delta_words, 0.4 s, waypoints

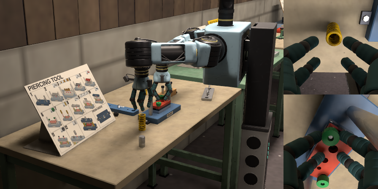R 94 582 1805, 0 100 0, 100 0 -1, 21, tips 19 -19 131, 19 19 131, -19 17 131, -19 -17 131. L -3 546 1571, 1 100 0, 52 0 85, 33, tips 19 25 131, 19 -25 131, -19 -25 131, -19 25 131. Base. Camera 665, 0 30 95, 100 1 0

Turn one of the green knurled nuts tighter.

R left 13 away 6 cw 46 close 18t500516493i500475488m500478491r500522491 L away 1 open 1t501499500i500500500m500500500r500500500 B500500500
